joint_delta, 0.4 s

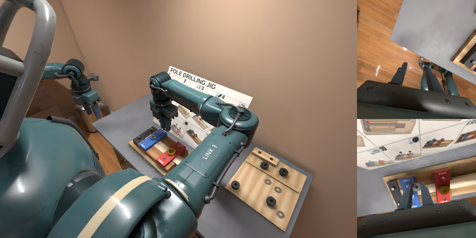R joints 88 15 -90 89 -92 90 -92, 459 -12 120, 0 -1 -100, -25 -97 1, 21. L joints 100 73 -100 123 -88 89 -130, 364 305 142, -1 0 -100, 1 -100 0, 47. Torso joints 408. Base. Camera 35 -318 618, 65 37 -66, 48 -88 -2

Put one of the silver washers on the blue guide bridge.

R484447489460484483514479 L500501500500500499499500 B500500500
